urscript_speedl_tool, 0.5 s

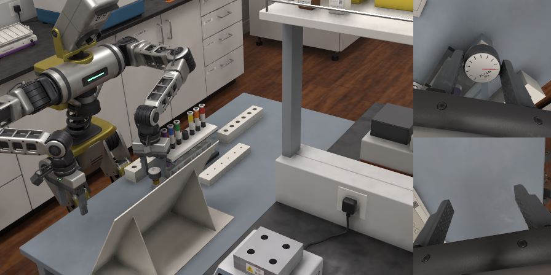R -452 950 1265, 0 100 0, -79 0 61, 80. L -237 991 1475, 0 100 0, -97 0 22, 49. Base. Camera 1071, -3 51 86, 100 7 0

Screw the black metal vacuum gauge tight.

speedl(in_tool([0.000, 0.000, 0.000, 0.00, 0.00, 0.00]), a=5) # right
rq_move(68) # right
speedl(in_tool([0.001, 0.000, 0.000, 0.00, 0.00, -0.06]), a=5) # left
rq_move(166) # left
set_base([0.000, 0.000, 0.000])
